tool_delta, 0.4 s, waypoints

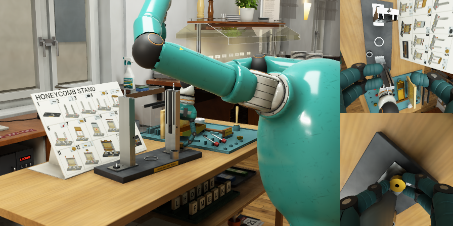R 41 427 1604, -14 98 -16, 99 14 -1, 19, tips 0 -19 144, 12 18 146, -12 17 145. L -71 115 1469, -19 95 25, -70 -31 65, 38, tips 0 28 129, 12 -27 131, -12 -27 131. Base. Camera 480, 0 19 98, 100 0 0

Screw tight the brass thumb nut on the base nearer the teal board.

R501501500501500597484t500510497i500492498m500493498 L500500500500500500499t500500500i500500500m500500500 B500500500
